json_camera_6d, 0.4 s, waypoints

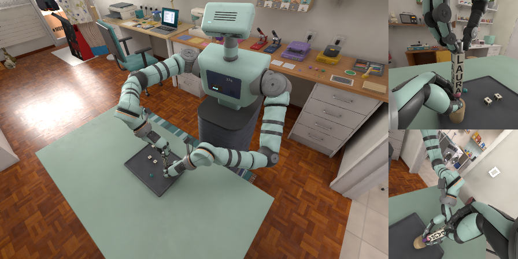R -120 91 668, 4 68 73, 85 36 -38, 5, tips 13 30 104, 18 49 105, 3 46 105. L -117 168 748, -51 17 84, 64 -58 50, 5, tips 12 -29 104, 18 -46 105, 3 -47 105. Base. Camera 718, -5 -69 -73
{"right": {"position": [-0.120, 0.091, 0.668], "rotation": [0.519, -0.640, 0.567, 0.854, 0.359, -0.376], "gripper": 0.005, "thumb": [0.013, 0.030, 0.104], "index": [0.018, 0.049, 0.105], "middle": [0.003, 0.046, 0.105]}, "left": {"position": [-0.117, 0.168, 0.748], "rotation": [-0.573, -0.798, -0.187, 0.643, -0.579, 0.501], "gripper": 0.005, "thumb": [0.012, -0.029, 0.104], "index": [0.018, -0.046, 0.105], "middle": [0.003, -0.047, 0.105]}, "base": [0.000, 0.000, 0.000]}

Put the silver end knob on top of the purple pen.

{"right": {"position": [-0.120, 0.089, 0.669], "rotation": [0.990, -0.125, 0.062, 0.134, 0.721, -0.680], "gripper": 0.000, "thumb": [0.014, 0.040, 0.101], "index": [0.017, 0.042, 0.102], "middle": [0.004, 0.043, 0.103]}, "left": {"position": [-0.117, 0.168, 0.748], "rotation": [-0.572, -0.799, -0.186, 0.638, -0.575, 0.512], "gripper": 0.000, "thumb": [0.012, -0.036, 0.102], "index": [0.017, -0.043, 0.103], "middle": [0.003, -0.044, 0.104]}, "base": [0.000, 0.001, 0.000]}
